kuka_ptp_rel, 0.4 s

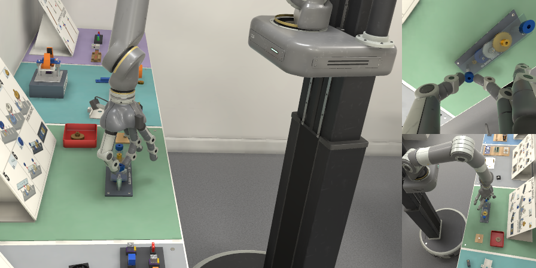R joints 24 60 26 115 -78 27 -163, 505 -4 849, -1 0 -100, -82 -57 1, 16, tips 0 -20 175, 30 103 174, 0 19 177, -30 95 176. Torso joints 936. Camera 749 1143 1502, -33 -84 -43, -94 33 10

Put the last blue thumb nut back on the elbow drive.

PTP_REL {A1 -0.39, A2 0.40, A3 -0.70, A4 -0.21, A5 -1.20, A6 -0.75, A7 -1.17}
GRIP(1.3)
